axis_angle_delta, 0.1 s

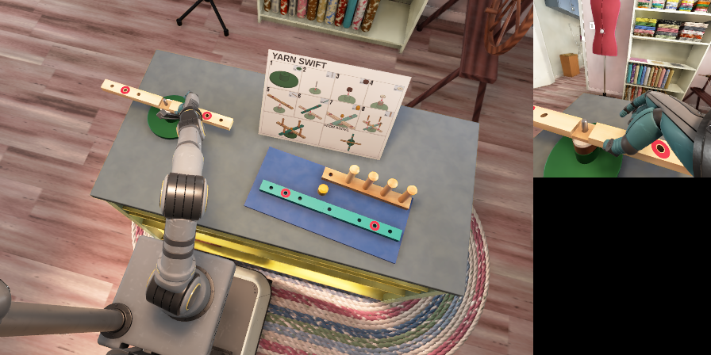R 587 202 138, 17 62 -77, 98 -18 7, 30, tips 12 10 104, 12 69 105, 5 36 62. Base. Camera 44 -230 1184, 34 10 -94, 27 -96 0

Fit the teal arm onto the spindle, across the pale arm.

position: -0.7 -1.5 0.1; rotation: -0.01 0.00 -1.00 6.0; gripper: 3.0; thumb: 0.0 0.0 0.0; index: 0.0 0.0 0.0; middle: 0.0 0.0 0.0
base: 0.0 0.0 0.0
